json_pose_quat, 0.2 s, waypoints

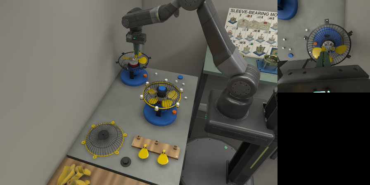R 637 -203 204, -1 0 -100, 100 -1 -1, 2. Base. Camera 287 779 862, 24 -68 -69, -95 -31 -2
{"arm": {"position": [0.637, -0.203, 0.204], "rotation": [0.004, -0.710, -0.704, 0.000], "gripper": 0.002}, "base": [0.000, 0.000, 0.000]}

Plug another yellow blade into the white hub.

{"arm": {"position": [0.656, -0.234, 0.195], "rotation": [-0.002, -0.709, -0.706, 0.000], "gripper": 0.000}}
